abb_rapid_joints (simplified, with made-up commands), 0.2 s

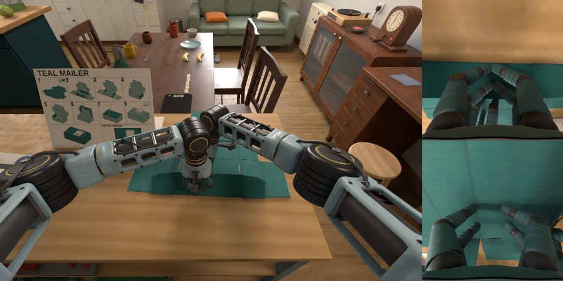R joints 70 0 -83 47 77 -72 -134, 557 31 20, 3 19 -98, -100 2 -2, 38, tips 19 -33 130, 19 21 128, -19 31 131, -19 -31 130. L joints 66 22 -81 92 69 -91 -23, 446 42 49, -2 1 -100, 2 100 1, 0, tips 19 5 130, 19 -8 130, -19 -6 129, -19 7 130. Torso joints 735. Base. Head 0 47. Camera 129 0 595, 68 0 -73, 0 -100 0
T_ROB_R: MoveAbsJ [69.6,0.4,-82.6,46.9,76.9,-72.3,-133.8], v10, fine, tool0;
T_ROB_R: g_MoveTo 37.9;
T_ROB_R: Set_thumb [19.0,-32.7,129.9];
T_ROB_R: Set_index [18.6,21.4,128.2];
T_ROB_R: Set_middle [-18.6,30.5,130.7];
T_ROB_R: Set_ring [-18.6,-30.5,130.5];
T_ROB_L: MoveAbsJ [66.1,22.0,-81.3,91.8,68.9,-90.8,-23.2], v10, fine, tool0;
T_ROB_L: g_MoveTo 0.0;
T_ROB_L: Set_thumb [18.6,4.8,130.0];
T_ROB_L: Set_index [18.6,-8.3,130.2];
T_ROB_L: Set_middle [-18.6,-6.0,129.3];
T_ROB_L: Set_ring [-18.6,6.9,129.7];
Set_torso [734.9];
Set_base [0.0,0.0,0.0];
Set_head [0.1,46.9];

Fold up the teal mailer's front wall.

T_ROB_R: MoveAbsJ [68.4,-0.5,-82.2,44.0,77.8,-71.4,-136.0], v60, fine, tool0;
T_ROB_R: g_MoveTo 44.9;
T_ROB_R: Set_thumb [18.9,-30.9,130.6];
T_ROB_R: Set_index [18.6,30.6,131.2];
T_ROB_R: Set_middle [-18.6,30.2,130.7];
T_ROB_R: Set_ring [-18.6,-30.1,130.5];
T_ROB_L: MoveAbsJ [67.0,22.9,-80.9,94.4,69.9,-92.0,-21.8], v60, fine, tool0;
T_ROB_L: Set_thumb [18.6,2.2,129.0];
T_ROB_L: Set_index [18.6,-5.0,128.7];
T_ROB_L: Set_middle [-18.6,-5.0,129.3];
T_ROB_L: Set_ring [-18.6,5.2,129.5];
Set_torso [733.6];
Set_base [-0.2,0.1,0.0];
